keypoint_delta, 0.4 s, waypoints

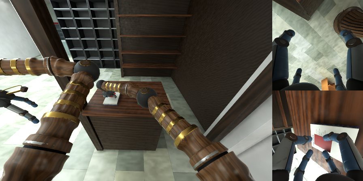R -261 597 789, 3 76 65, -73 46 -51, 62, tips 0 -39 177, 42 -3 178, -3 43 178, -38 0 177. L -623 398 289, 0 100 0, 100 0 -2, 195, tips 0 110 179, 110 0 179, 0 -110 179, -110 0 179. Camera 694, 0 58 81, 100 0 0

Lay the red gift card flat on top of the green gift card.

R646498475485503497508490511t500500500i496503499m503496498r500500500 L501499500500501500500500500
